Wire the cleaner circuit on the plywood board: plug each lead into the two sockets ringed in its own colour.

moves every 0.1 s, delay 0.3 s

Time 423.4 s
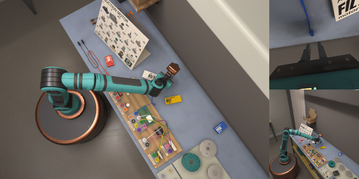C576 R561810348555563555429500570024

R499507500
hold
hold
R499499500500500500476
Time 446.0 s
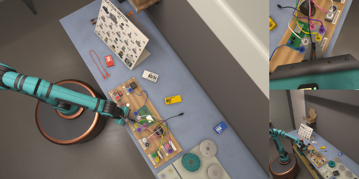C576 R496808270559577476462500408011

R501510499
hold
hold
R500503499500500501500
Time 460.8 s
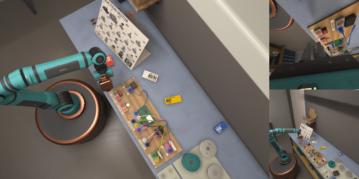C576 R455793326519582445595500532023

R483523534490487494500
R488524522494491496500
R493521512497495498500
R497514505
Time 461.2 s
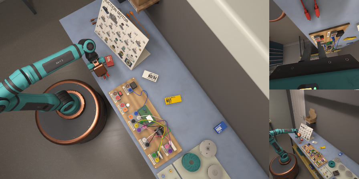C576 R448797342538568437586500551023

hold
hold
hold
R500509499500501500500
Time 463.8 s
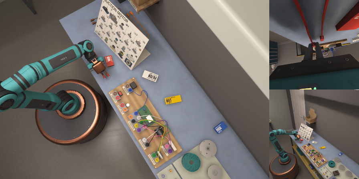C576 R444813348542564436583500555011

R499439502529531510500
R501442496530531508500
R505445490531531505500
R510450483530530502500
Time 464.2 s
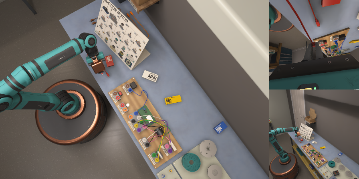C576 R444794349520581445594499533011

R514453477529530499500
R518457473527529496500
R521459471527528494500
R523466471526529491500
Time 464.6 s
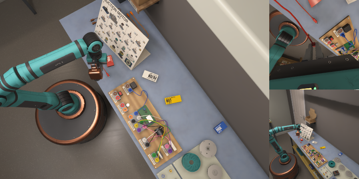C576 R446776346499597474600500497011

R523472471527529489500
R520488473526531486500
R517503473525531484500
R517522469522530482500
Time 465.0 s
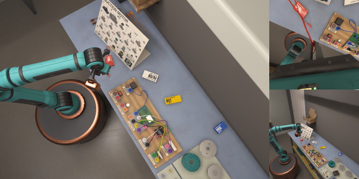C576 R453763337503600506593500463011

R519536462520528482500
R522549457516524483500
R523557456512520485500
R520563462507515489500
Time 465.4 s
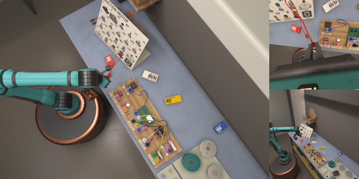C576 R460764327527592530575500433011

R515567470504511492500
R510563480502507495500
R505557488501504497500
R502543494
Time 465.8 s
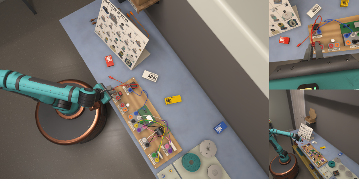C576 R467783314548580535558501418011

R500531498
R499517499
hold
R499502499
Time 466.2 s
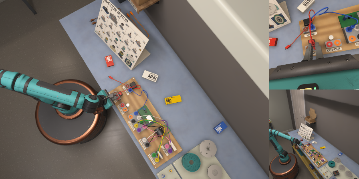C576 R470801309553578534554500416011

hold
hold
R499503499
R499507499501500499500
R499509499
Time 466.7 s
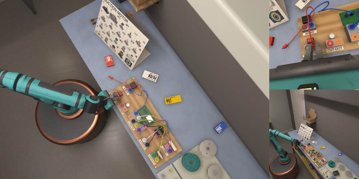C576 R470804309553578533554500416011

R499508499
R499507499
R499507499
R500507499
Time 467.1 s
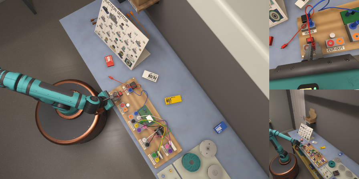C576 R470807309553577534554500416011

R500508500
R500509500
R501510500
R501510500
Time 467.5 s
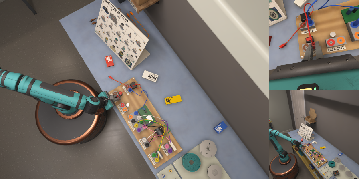C576 R469809309554577534554500416011

R501509501
hold
hold
R500503500
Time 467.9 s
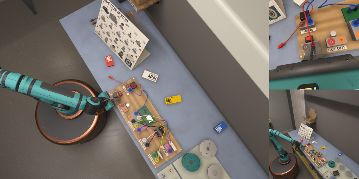C576 R469810309554577534554500416011

R500499500500500500500
R499498500
hold
hold
R499497500500500500511
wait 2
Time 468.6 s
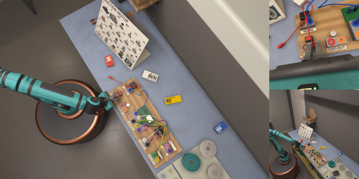C576 R469810309554577534554499416011

R500499499
R499498499
R496493497
R491485494501498500500
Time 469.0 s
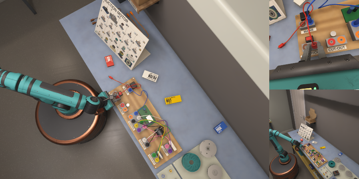C576 R469810309554577534554499416022

R483472491500493501500
R478463490498485503500
R476461494495472506500
R479466499492460508500
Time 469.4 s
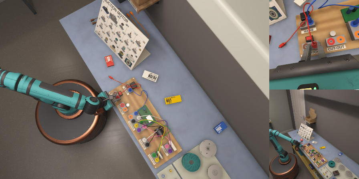C576 R468808309554577534554499416022

R485476505488449509500
R490483510486443508500
R494489513485440506500
R496492515484440504507
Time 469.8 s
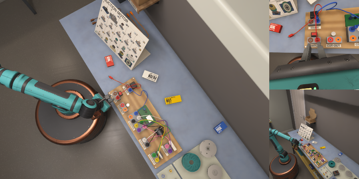C576 R461796306540581542574499433022

R497494516484440501500
R498496517484441498500
R498497517485441494500
R499498518486441492500
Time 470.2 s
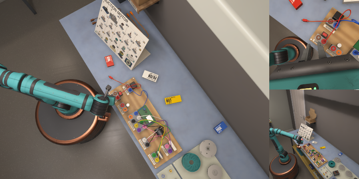C576 R458792310504591541600499493029

R499498519488441489500
R500499520490442488500
R499500519493442486500
R499500520495443485500
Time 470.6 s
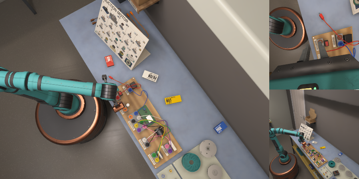C576 R458791316487597519581500559029

R499500520498443484500
R499501520500444483500
R499502520503445484500
R498502520506446485500
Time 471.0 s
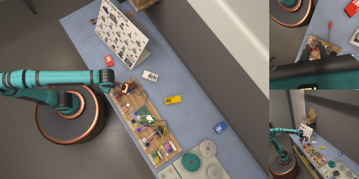C576 R458791323495600501525500597029

R498503519508447486500
R498503518510448488500
R498503518511449489500
R498503517512450491500
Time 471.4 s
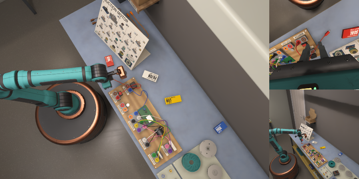C576 R458792330512599505460500592029

R498504517514450493500
R497505517515449495500
R497506517516448498500
R497507517516447500500
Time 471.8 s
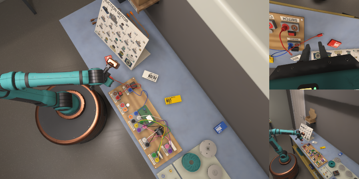C576 R457793336516596525415500553029

R497509516516447502500
R497512515515448504500
R497515513513453506500
R498518511510460507500
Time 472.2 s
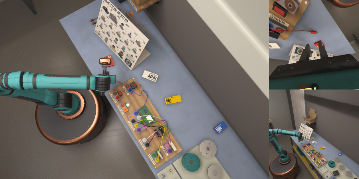C576 R456795342498589545400500495029

R498519507507472506500
R498518504504483504500
R498513501
hold
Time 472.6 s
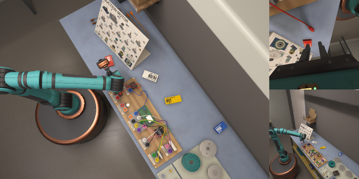C576 R456800347467581549418500443029

R499501500
hold
hold
R499509499500499500500
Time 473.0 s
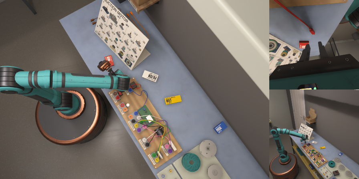C576 R456806348457578546428500431029

R500518499500498500500
R500528499500496500500
R501529499500496500500
R500526499
R499521499
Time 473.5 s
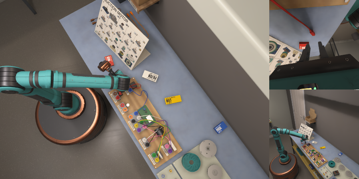C576 R456808348456578545428500431029

R499513499
R499507499500500499500
hold
R499501500
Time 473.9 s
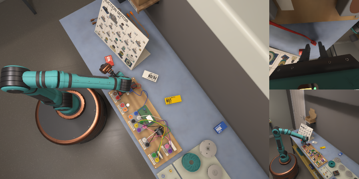C576 R456818348454577544431500428029

hold
R499500500500500500471
hold
hold
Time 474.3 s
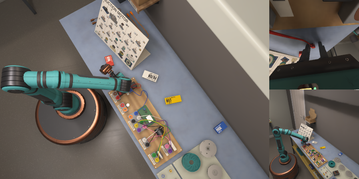C576 R456819348455578544431500428029

R498500500
hold
hold
R498492500
R499483499499502499500
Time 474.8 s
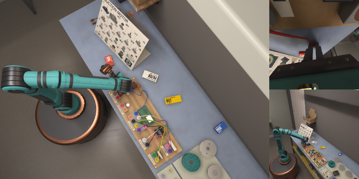C576 R456819348455578544431500428011

R502466498498507498500
R506452497496514496500
R512440495493524494500
R516435493490533493500
R520436490487540493500
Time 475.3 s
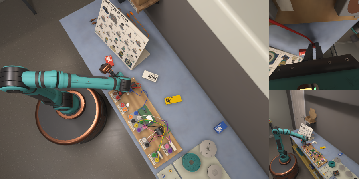C576 R457815348456578544429500430011

R522440489485543494500
R524445488483545495500
R525449487482545497500
R526454485482546499500
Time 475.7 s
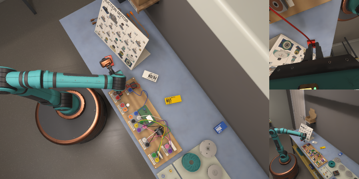C576 R462795345477586546410499457011

R527458483483546502500
R527463482483546504500
R528467480483547506500
R528472479484548509500
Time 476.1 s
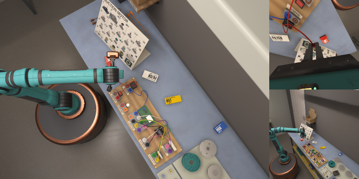C576 R470777341502594533400499508011

R529476477486549511500
R528481475488549514500
R528484474489549516500
R526488473491550518500
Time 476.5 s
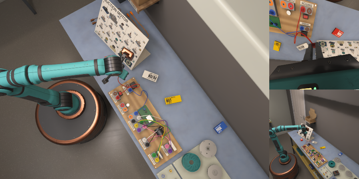C576 R480766335508599511419499559011

R524492473494550518500
R520496472497551519500
R517499472500551519500
R512502472503551519500
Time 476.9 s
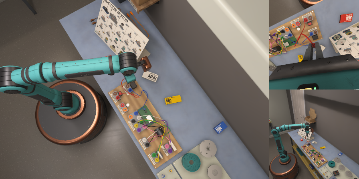C576 R490760327492600498465499594011

R508505473506550518500
R501509474508551517500
R495512475511551516500
R488517476513551514500
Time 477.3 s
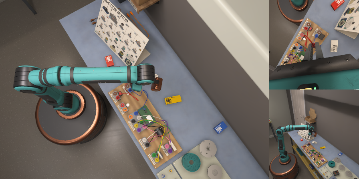C576 R497760318471595508525499597011

R482521477515550511500
R476525478515550508500
R472528480516548506500
R470533481516546504500
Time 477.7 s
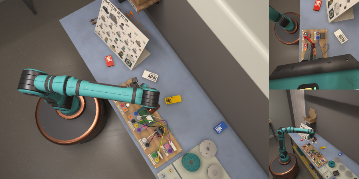C576 R496764309467586538575499566011

R469540483515543502500
R471549485512538500500
R474556488509531499500
R482557491506521498500
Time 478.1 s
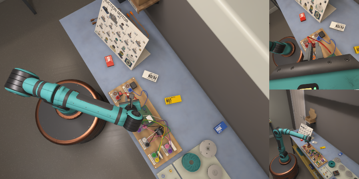C576 R488774302491574567599500514011

R488552494504513499500
R494540497
R496528499
R498515500
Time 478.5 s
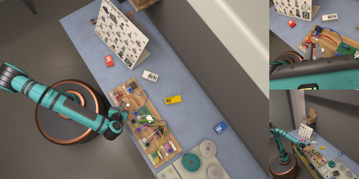C576 R480791297519564574597500475011

hold
hold
hold
hold
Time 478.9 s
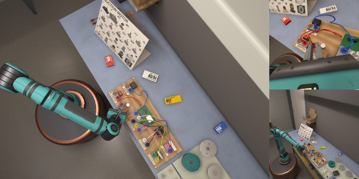C576 R478803297523563574595500470011

hold
R498503499496500501500
R498506499492500502500
R498508499492500502500
R498507499
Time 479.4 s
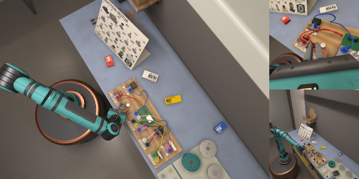C576 R478804297523563574596500470011

R498507499
R499507500
R499507501
R499507501
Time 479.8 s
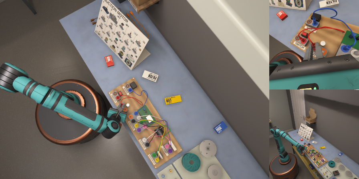C576 R478806297521569569596500470011

R499508501
R499509500
R499509501
R499508501
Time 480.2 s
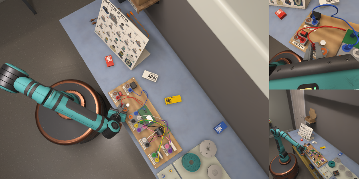C576 R478809297522569569595500470011

R499506501
hold
hold
R499501500
R499498500500500500500
R499497500
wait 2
R498499500
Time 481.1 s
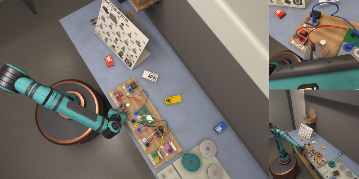C576 R478810297522568570595500470011

hold
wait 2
R499499500
hold
hold
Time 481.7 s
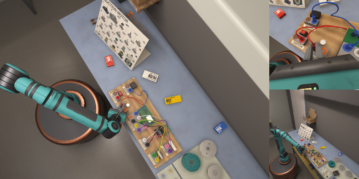C576 R478810297522568570595500470011

hold
R499499500500500500513
hold
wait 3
R497493497
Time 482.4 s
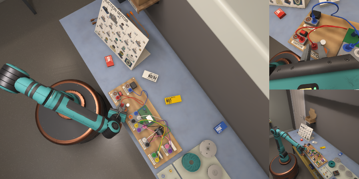C576 R478810297522568570595500470024

R496486492500499500500
R491472489499494500500
R486459490497487500500
R479449502494475501500
R474444518492463501500
R469447536490454500500
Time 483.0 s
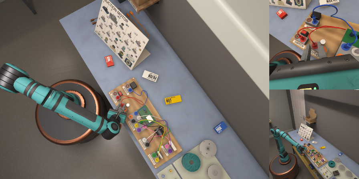C576 R477807295521568570596500472024

R467452548490450499500
R464458555490450497500
R462464557491451496500
R461470557492453495500
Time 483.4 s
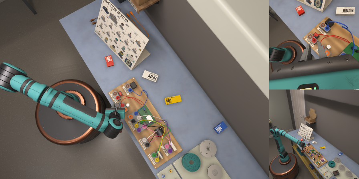C576 R470790299495574567600500507024

R459474557493455494500
R459478556494458494500
R459481555496460493500
R460484553497462493500
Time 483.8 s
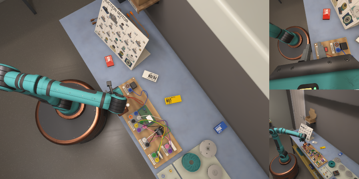C576 R458777317466582545580500560024

R460487552498463493500
R461490551498464493500
R462492551499466493500
R463494550500467493500
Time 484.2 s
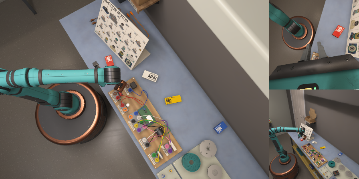C576 R445770335457588521543500590024

R463495550501468493500
R463496550502467493500
R464497551502467493500
R464499552503466494500
